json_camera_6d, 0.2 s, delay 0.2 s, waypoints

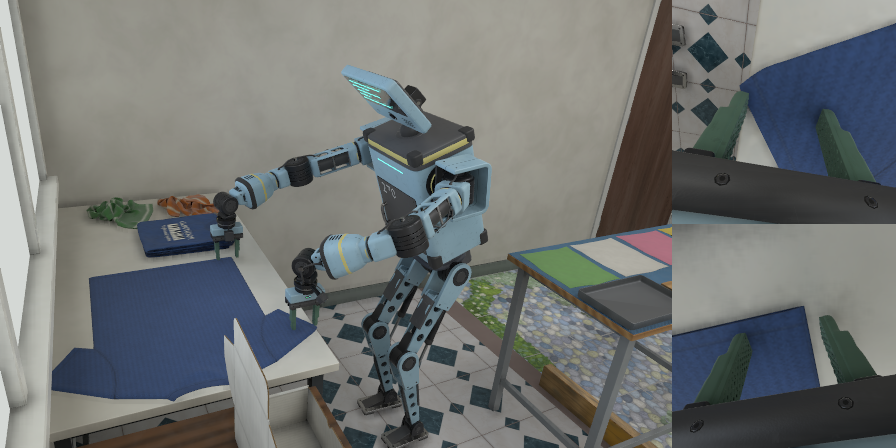R -406 116 2017, -5 92 40, 91 -12 39, 60. L -97 303 1652, -5 91 40, -91 12 -40, 60. Base. Camera 1769, 6 -91 -40
{"right": {"position": [-0.406, 0.116, 2.017], "rotation": [-0.403, -0.384, 0.831, 0.914, -0.116, 0.389], "gripper": 0.060}, "left": {"position": [-0.097, 0.303, 1.652], "rotation": [0.418, 0.388, -0.821, -0.907, 0.125, -0.403], "gripper": 0.060}, "base": [0.000, 0.000, 0.000]}

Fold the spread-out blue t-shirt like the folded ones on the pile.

{"right": {"position": [-0.405, 0.119, 2.018], "rotation": [-0.406, -0.386, 0.828, 0.912, -0.115, 0.393], "gripper": 0.061}, "left": {"position": [-0.098, 0.306, 1.652], "rotation": [0.418, 0.388, -0.822, -0.907, 0.123, -0.403], "gripper": 0.061}, "base": [0.000, 0.000, -0.001]}
